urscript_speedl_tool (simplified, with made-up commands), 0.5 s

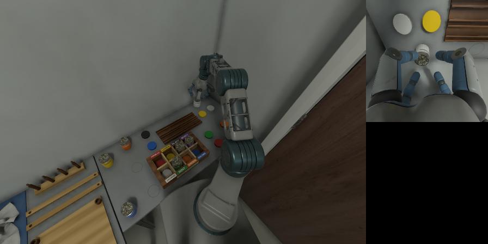R 103 635 767, -11 98 15, -98 -14 14, 62, tips 0 -41 157, 41 0 158, 0 40 158, -40 0 157. Base. Camera 757, 0 77 64, 100 0 0

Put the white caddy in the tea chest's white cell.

speedl(in_tool([-0.026, -0.009, 0.026, -0.01, -0.01, 0.00]), a=5)
rq_move(157)
set_thumb([0.000, 0.000, 0.000])
set_index([0.000, 0.000, 0.000])
set_middle([0.000, 0.000, 0.000])
set_ring([0.000, 0.000, 0.000])
set_base([0.000, 0.000, 0.000])
